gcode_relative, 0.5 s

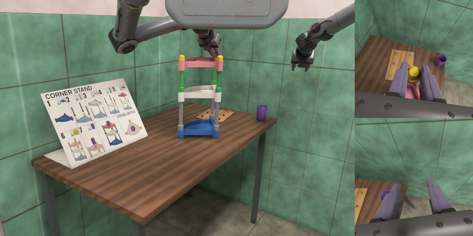R 563 -432 1039, 76 -20 -61, -26 -97 0, 48. L 566 -18 1106, 70 -35 -62, -45 -89 -1, 25. Base. Camera -915 75 1245, 95 6 -31, 6 -100 1

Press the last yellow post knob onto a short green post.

T1 G91 G1 X35.5 Y46.4 Z-71.4 A-0.1 B0.1 C3.6 S86.2
T2 G91 G1 X0.1 Y0.4 Z0.2 A-0.2 B0.3 C0.0 S49.9
